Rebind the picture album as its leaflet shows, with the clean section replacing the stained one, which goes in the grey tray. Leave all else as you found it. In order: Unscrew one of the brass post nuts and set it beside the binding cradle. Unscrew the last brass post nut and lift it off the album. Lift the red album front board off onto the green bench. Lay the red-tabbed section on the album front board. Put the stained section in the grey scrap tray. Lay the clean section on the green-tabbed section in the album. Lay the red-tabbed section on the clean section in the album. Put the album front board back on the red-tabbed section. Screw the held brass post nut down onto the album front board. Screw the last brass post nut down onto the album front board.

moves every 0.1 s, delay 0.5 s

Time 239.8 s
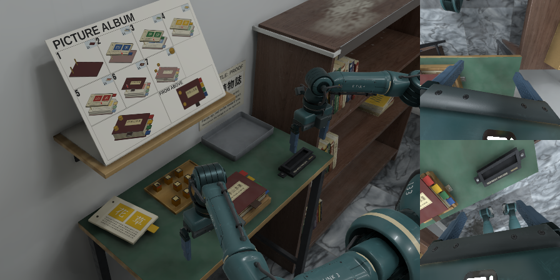C538 R575706507499600500583501556110e649662517 L500713417500600501417500444110e527667347

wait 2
L501501500500501500500
L502502500501502499500
L503503500502503498500
L504504501502505498500
L506505502502507497500
L507506503503508497500
L509507504504510497500e499513497
L510507506505512496500e497516500
L512507509505514496500e496518501
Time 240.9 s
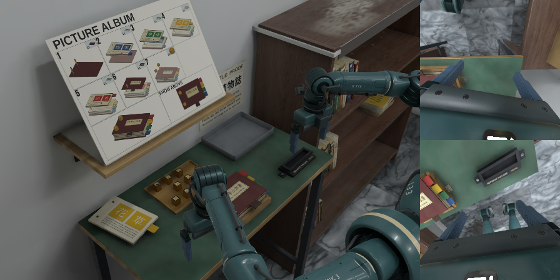C538 R575706507499600500583501556110e649662517 L501713417501600502416502446110e527669347

L514507511506516496500e496517502
L516507514506517496500e495518504
L518506516506519497500e493517507
L519505518507521497500e493517509
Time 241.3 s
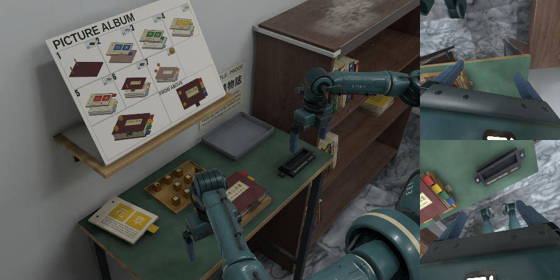C538 R575706507499600500583501556110e649662517 L504716418506600506410508457110e526673345

L521503520508523498500e493517511
Re500501500 L523501521507524499500e492514514
L524499522507525500500e490511517
L527497525508529501500e489508520
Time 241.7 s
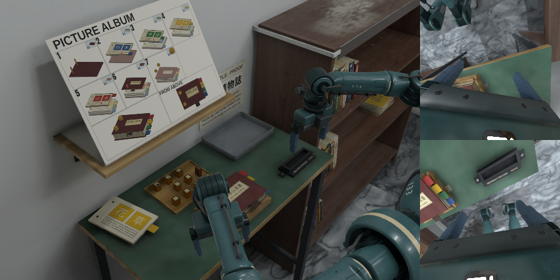C538 R575706507499600500583501556110e649662517 L510719423514598512403516480110e524680346

L527496524507529502500e489505522
L525494520506527503500e490500521
Re500502500 L524493518505527503500e491497522
L524492517505527504500e491494523
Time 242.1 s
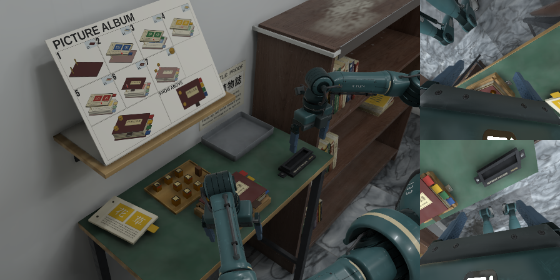C538 R574706507499600500583501556110e649662517 L518721431521596516403519513110e521687351

L522491514504527506500e492491523
Re500500500 L521491512503526507500e494487522
L519492509502524507500e496484519
L516492507502523507500e497484516
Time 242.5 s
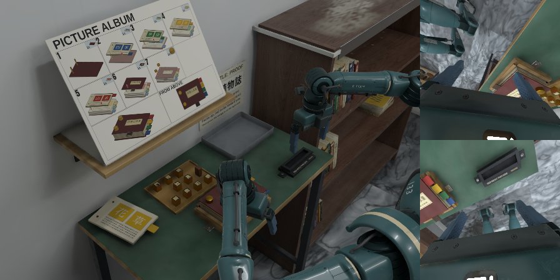C538 R575706507499600500583501556110e649662517 L530719441525595516417513554110e517689361

L514492505501522508500e498482516
L512493503500520508500e499482514
L509494502499518507500e500482512
L507495501498516507500e501481511
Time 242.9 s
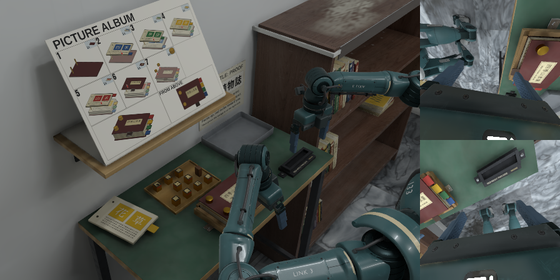C538 R575706507499600500583501556110e649663517 L540715447523597511445503584110e514685371

L506495500498513506500e502481508
L504496499499511506500e502486506
L502496499499510505500e502488505
L502497499499508504500e502490504
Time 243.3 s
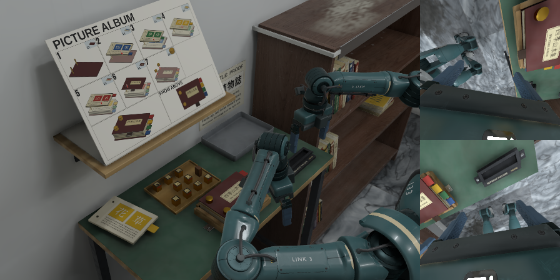C538 R575706507499600500583501556110e649663517 L546712449514599506475497597110e513678378

L501498499499505503500
L501499499499503502500e502493502
L500499499500502501500
hold
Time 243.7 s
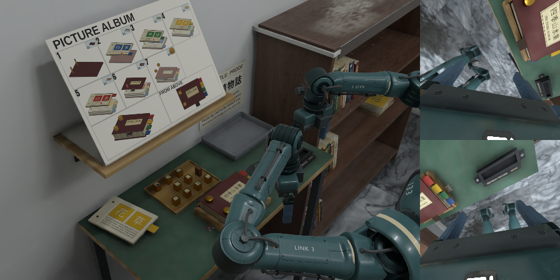C538 R575706507499600500583501556110e649663517 L549710449505600502496498600110e514670382

L500500500500500500500
hold
hold
R515502500500501500460 L508501506500511500460
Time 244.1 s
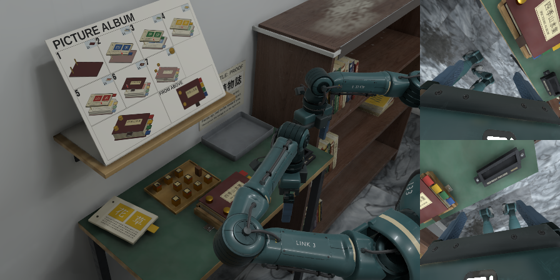C538 R575706507499600500583501556110e649663517 L549709449500600500505500600110e515667383

R531504500500502500460 L518502512500523500460
R548506502500503500460 L529503519500536500460
R558507501500503500460e555500519 L535504523500545500460e504493541
R563508501499504499460e560502515 L537505525500549500460e507493546
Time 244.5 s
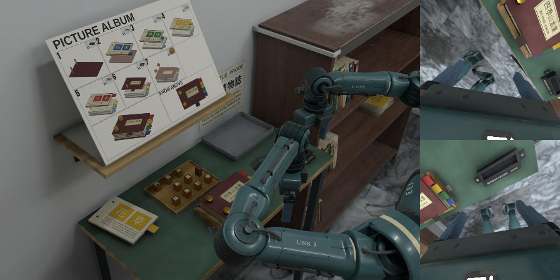C538 R575706507499600500583501556110e649663517 L549709449500600500506500600110e515666383

R566508501499504499466e562505511 L539505526500551500460e510496548
R566509501500504499500e563508506 L539505525500551500466e514499548
R566509500500504499500e564510500 L539505525500551499500e516501547
R566508500499504499500e566512494 L539505526500551499500e519503547
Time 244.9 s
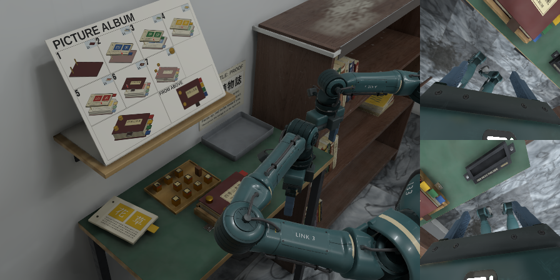C538 R587708507499600501585501553089e660663522 L557710454500600500537500593090e515665392

R565508501499504499500 L538505526500550500500e522505545
R564508501500503499500 L537505524500549500500e524507542
R560507501500503499500 L535505522500545499500e523507536
R547506500500503499500 L527503517500535499500e519505526
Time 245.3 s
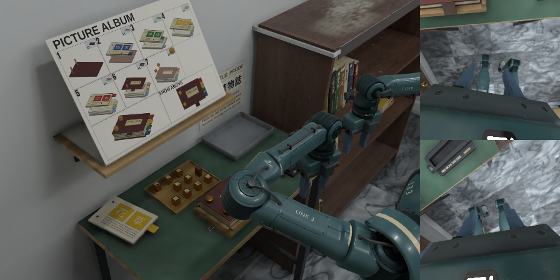C538 R614711508499600501587501549053e687665527 L573712464499600500591501542054e520663412

R533504500 L518502512501525499500e515504518
R517502501 L509501507501513500500
hold
R500500500
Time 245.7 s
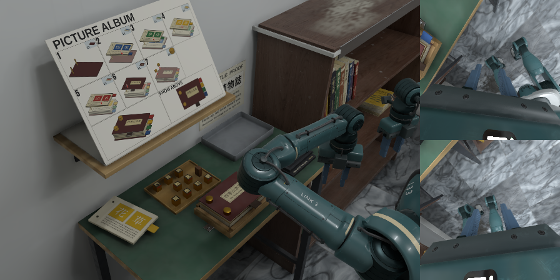C538 R642715508499600500590501544046e716672522 L590714475499600500595501469038e529665432

hold
hold
B502503503
B507508510
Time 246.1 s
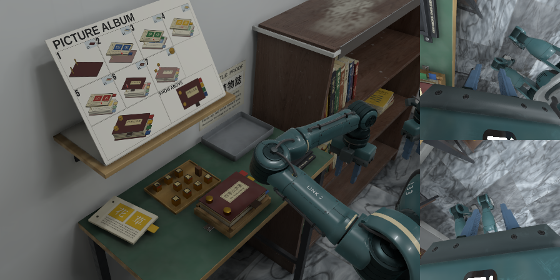C538 R657717508500600501591500541046e731677513 L599715481500600500576501435038e536666441

B512514517
B516519523
B520524528
B524529534
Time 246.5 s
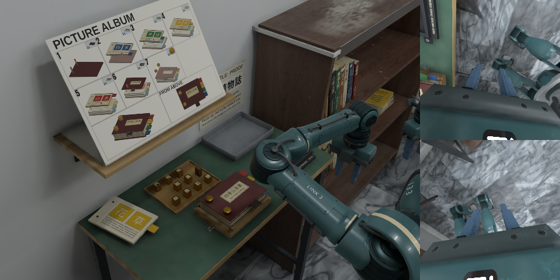C538 R657717508500600500591500541046e731677514 L599715481500600500576501435038e536666441

B527532538
B528535541
B529537543
R500500500500501500500 B530537543
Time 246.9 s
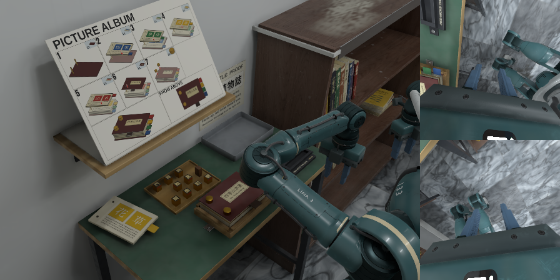C538 R646717509500600500589500545046e719677518 L589715479499600500579501438038e527666436

R500500500 B530537543
B528536542
B526533539
B525530536
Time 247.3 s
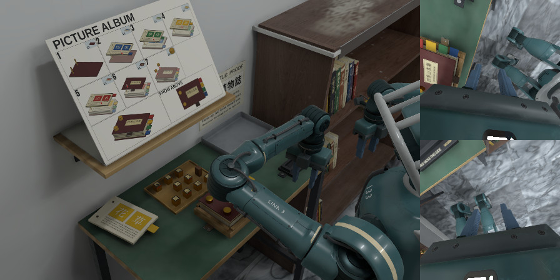C538 R617717510500600500584500555046e689677527 L564715474499600500585501447038e508666425

B522526531
B518522526
B513516520
B509511513
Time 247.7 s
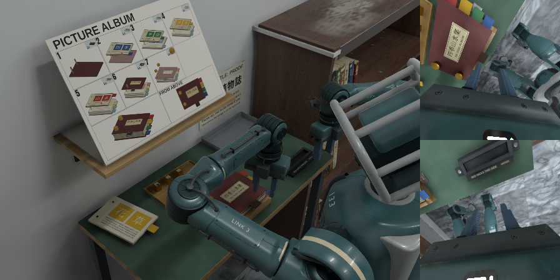C538 R584717507500600500576500565046e653677533 L535715464500600500591500459038e486666408

B505505506
hold
hold
hold
